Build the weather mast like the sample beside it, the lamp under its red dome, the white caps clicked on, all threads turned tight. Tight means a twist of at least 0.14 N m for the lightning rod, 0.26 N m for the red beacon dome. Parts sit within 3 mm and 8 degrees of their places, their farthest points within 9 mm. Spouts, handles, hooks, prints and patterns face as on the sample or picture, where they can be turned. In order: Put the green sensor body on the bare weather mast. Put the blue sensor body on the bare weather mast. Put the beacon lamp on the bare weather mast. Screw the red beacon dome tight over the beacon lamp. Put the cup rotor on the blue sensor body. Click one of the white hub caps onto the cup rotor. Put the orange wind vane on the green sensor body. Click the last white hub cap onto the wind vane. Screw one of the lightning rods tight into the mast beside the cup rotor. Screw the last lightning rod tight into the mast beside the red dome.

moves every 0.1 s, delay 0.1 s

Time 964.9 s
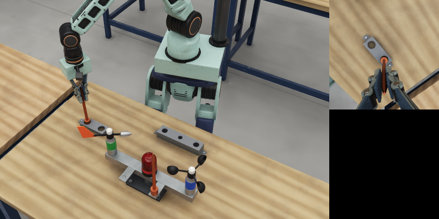C545 R421755518499600500418500443010e489631539

R506455490500485500500
R512450480500478500500
R518451470500473500500
R521453463499471500500
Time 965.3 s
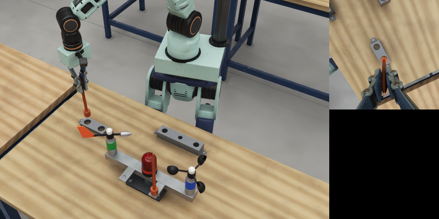C545 R426735510499600501439500421010e497625546

R523455460499471500500
R524459459500471500500
R525462457500471500500
R526465455499471500500
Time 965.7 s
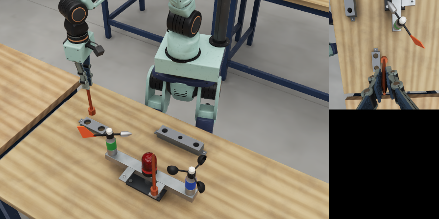C545 R437717491499600501480501402010e502624547

R527467454499470500500
R528471452499471500500
R528477449499471500500
R529484447500471500500
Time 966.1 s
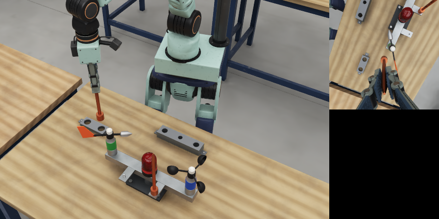C545 R449704470499600500525500403010e503626540

R530493448500471500500
R529508449499471499500
R527523453499471499500e500518470
R521540463499471500500
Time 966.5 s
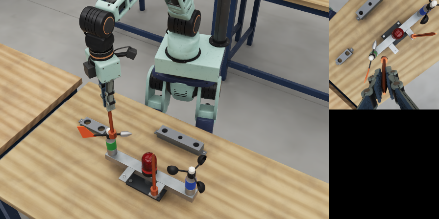C545 R461707447500600501564501423010e501633526

R515550474499472500500
R508548486499476499500
R502542494499480500500e479509497
R500535499499484500500e471507504
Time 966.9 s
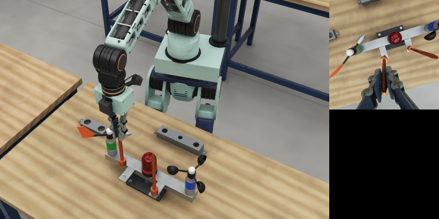C545 R466728439499600500588501453010e497639520

R499524500499491500500e478506503
R500514500500496499500e489504500
R501506500e496502499
Re499500501
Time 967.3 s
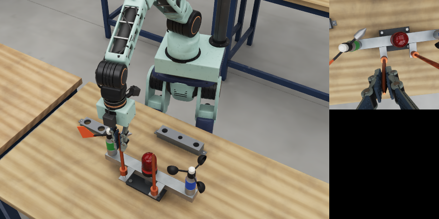C545 R466736439500600500592500461010e491641521

hold
hold
R500500500
R500501500
R500503501
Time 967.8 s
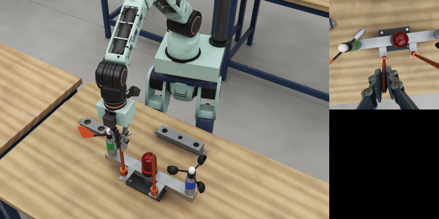C545 R466736439500600500592500461010e491641521

R500504501
R499504500
R499503500
R500503500
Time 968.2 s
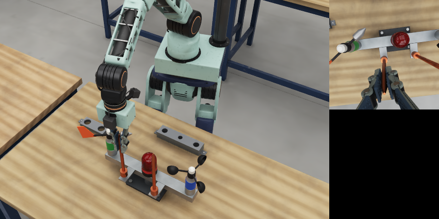C545 R466738439500600500592500461010e490642520

R501503500
R500504500
R500504500
R500502501
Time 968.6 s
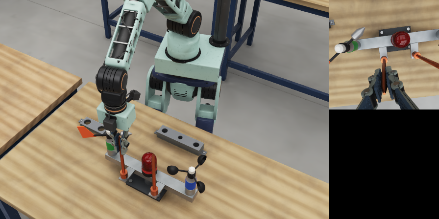C545 R466741439500600500592500461010e490642520

R500501500
hold
hold
R500501500500516500500
R500501500500533500500
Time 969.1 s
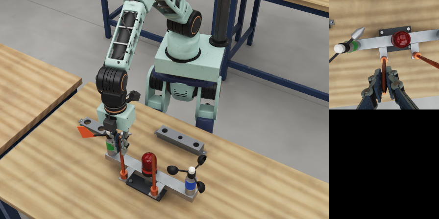C545 R466741439500600500588500452010e491642520

R500501500500544500500
R500501500500551500500
R500502500500555500500
R500502500500555500500
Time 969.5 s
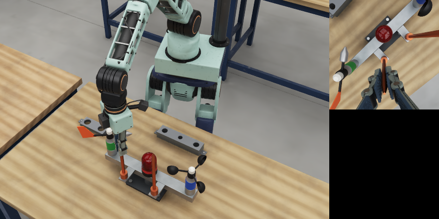C545 R466741439500600500533500405010e495641518

R500502501500555500500
R500502501500556500500
R500502501501555500500
R500502501501556500500
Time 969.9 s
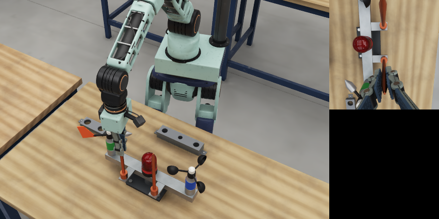C545 R466741439500600499452499412010e500641516

R500502501501556500500e514502493
R500502501501555499500
R500502501501555499500
R500502502501555500500
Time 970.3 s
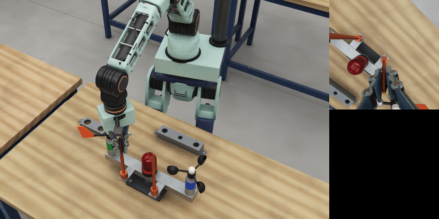C545 R466741439500600499403500477010e505642514

R501502502501555500500
R501503502501555499500
R501503502501555499500e514506492
R501503502501555499500
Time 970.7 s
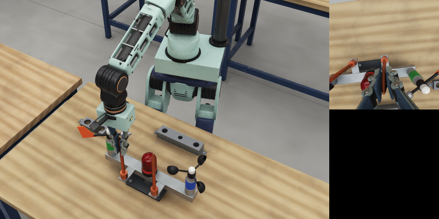C545 R465741439500600499418500557010e510643512

R501503501501555499500
R501503501501555499500
R501503501501555499500
R502503501501555499500
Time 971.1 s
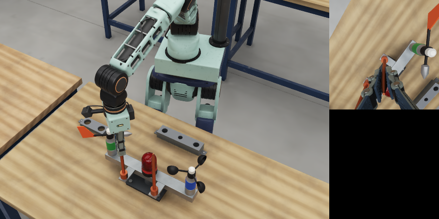C545 R465740439500600499487501599010e515645509

R502503501501555499500
R501503501501555499500
R501504501501555499500e514510490
R501504501502556499500
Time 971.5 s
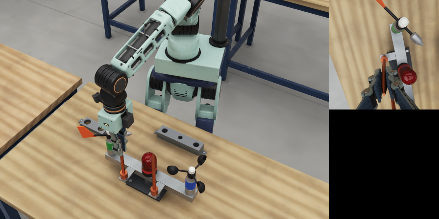C545 R465740439500600499565501576010e520648506

R501504500502556500500
R501504500502555500500
R501504500501555500500
R501504500501553500500
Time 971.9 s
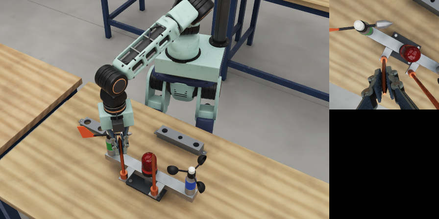C545 R466740439499600499600501502010e525652503

R501504500501547499500
R500504500501538499500
R500504500501523500500
hold
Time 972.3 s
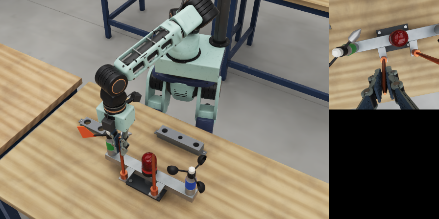C545 R466740439499600499586500449010e528655501

hold
hold
R500499500500500500500
hold
hold
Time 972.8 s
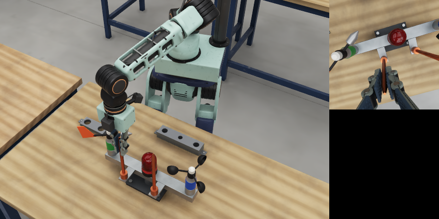C545 R466740439499600500585500447010e528654501

hold
R500500499500500500512
hold
R500501500
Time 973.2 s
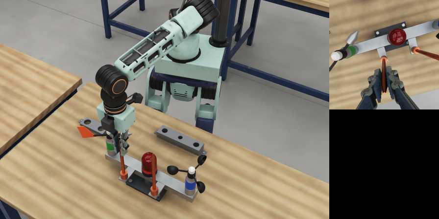C545 R466740439499600499585500447021e528655501

hold
R500501501500493500500
R500503501500479500500
R500503501500465500500
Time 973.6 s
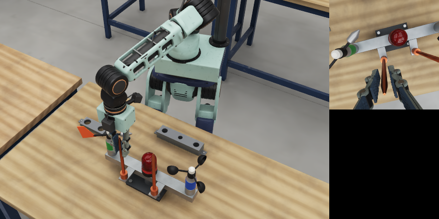C545 R466741439499600500592501460023e527654501

R500502500500454500500
R501501500500447500500
R500500500499445500500
R500499500499445500500
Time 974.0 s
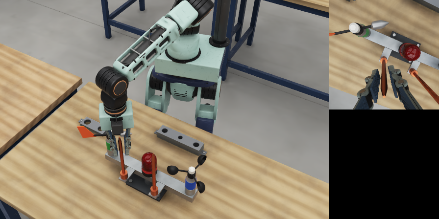C545 R466742439499600500594501535023e522650504

R500499500500446500500e491494505
R500500499500445500500
R501500499500445500500
R500499500499445500500
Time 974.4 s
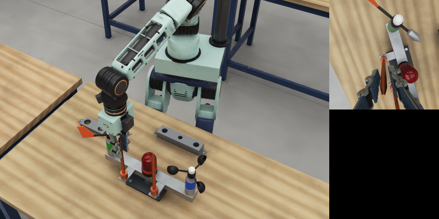C545 R466742439500600500537500593023e518647507

R500499500499445500500
R500500501500446500500
R500500500500445500500
R500500500500445500500
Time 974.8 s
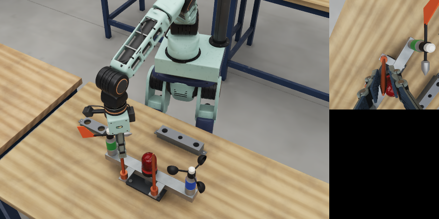C545 R466742439500600500457500590023e512644510

R500500500500444500500
R500500500499445500500
R500500500499446500500e491497505
R500500500500445500500
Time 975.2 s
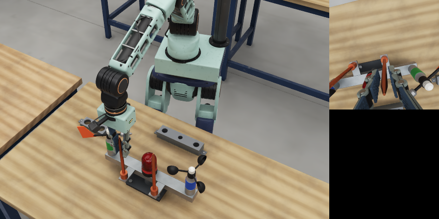C545 R466742439500600500404500528023e507643513

R500499499500444500500
R499499500500445500500
R499500500500446500500
R500500500500445500500
